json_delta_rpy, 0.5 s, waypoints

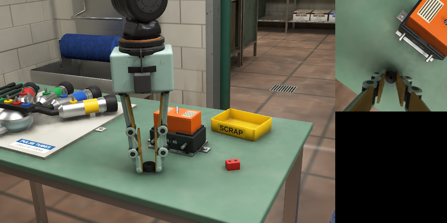R 886 -557 28, 0 0 -100, -49 87 0, 27. Camera 1541 -139 424, -82 -46 -35, -47 88 -4

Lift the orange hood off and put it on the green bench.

{"arm": {"position": {"x": 0.0, "y": 0.0, "z": 3.5}, "grip": 0.24}}
